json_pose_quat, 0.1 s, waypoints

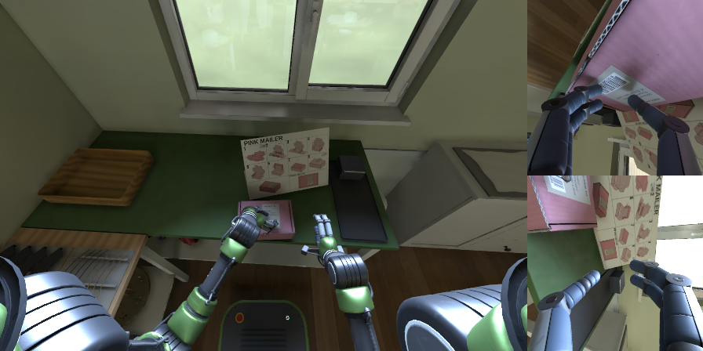R 403 -196 189, 94 4 -34, 34 1 94, 41, tips 0 -30 146, 12 28 147, -12 28 147. L 466 -24 97, 32 -54 -78, 83 56 -5, 35, tips 0 26 146, 12 -26 147, -12 -25 147. Base. Head 0 52. Camera 106 0 855, 61 0 -79, 0 -100 0
{"right": {"position": [0.403, -0.196, 0.189], "rotation": [0.397, 0.567, 0.591, 0.414], "gripper": 0.041, "thumb": [0.000, -0.030, 0.146], "index": [0.012, 0.028, 0.147], "middle": [-0.012, 0.028, 0.147]}, "left": {"position": [0.466, -0.024, 0.097], "rotation": [0.282, 0.435, 0.837, -0.177], "gripper": 0.035, "thumb": [0.000, 0.026, 0.146], "index": [0.012, -0.026, 0.147], "middle": [-0.012, -0.025, 0.147]}, "base": [0.000, 0.000, 0.000], "head": [0.001, 0.909]}

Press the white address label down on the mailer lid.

{"right": {"position": [0.402, -0.196, 0.201], "gripper": 0.066, "thumb": [0.000, -0.043, 0.145], "index": [0.012, 0.041, 0.146], "middle": [-0.012, 0.041, 0.147]}, "left": {"position": [0.477, 0.001, 0.155], "rotation": [0.282, 0.436, 0.836, -0.176], "gripper": 0.041, "thumb": [0.000, 0.028, 0.146], "index": [0.012, -0.029, 0.147], "middle": [-0.012, -0.028, 0.147]}, "head": [0.005, 0.914]}
